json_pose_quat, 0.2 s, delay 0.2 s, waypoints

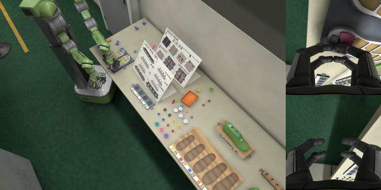R 368 -434 69, 18 -10 -98, 49 87 0, 37, tips 18 -27 131, 18 26 131, -18 26 131, -18 -26 131. L 441 -221 28, 18 -9 -98, 42 91 -1, 0, tips 18 8 125, 18 -6 125, -18 -7 129, -18 7 129. Base. Camera 996 -1274 1593, -15 46 -88, 98 17 -8
{"right": {"position": [0.368, -0.434, 0.069], "rotation": [0.099, 0.253, 0.962, -0.026], "gripper": 0.037, "thumb": [0.018, -0.027, 0.131], "index": [0.018, 0.026, 0.131], "middle": [-0.018, 0.026, 0.131], "ring": [-0.018, -0.026, 0.131]}, "left": {"position": [0.441, -0.221, 0.028], "rotation": [0.100, 0.211, 0.972, -0.026], "gripper": 0.000, "thumb": [0.018, 0.008, 0.125], "index": [0.018, -0.006, 0.125], "middle": [-0.018, -0.007, 0.129], "ring": [-0.018, 0.007, 0.129]}, "base": [0.000, 0.000, 0.000]}

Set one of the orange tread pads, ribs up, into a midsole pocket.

{"right": {"position": [0.369, -0.435, 0.068], "rotation": [0.095, 0.253, 0.962, -0.027], "middle": [-0.018, 0.026, 0.130], "ring": [-0.018, -0.026, 0.130]}, "left": {"position": [0.438, -0.216, 0.009], "rotation": [0.100, 0.209, 0.973, -0.020], "thumb": [0.018, 0.010, 0.129], "index": [0.018, -0.008, 0.129]}}
